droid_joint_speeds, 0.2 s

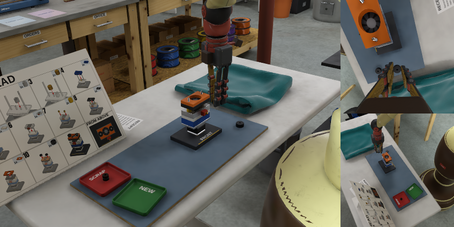R joints 39 37 31 71 0 39 -108, 552 -418 89, 1 0 -100, 93 -35 1, 23. Torso joints 248. Camera 4 551 631, 53 -70 -47, -81 -58 -6

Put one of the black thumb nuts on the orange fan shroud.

[-0.07, -0.41, -0.05, 0.24, 0.06, 0.24, -1.06, 0.87, 0.000]
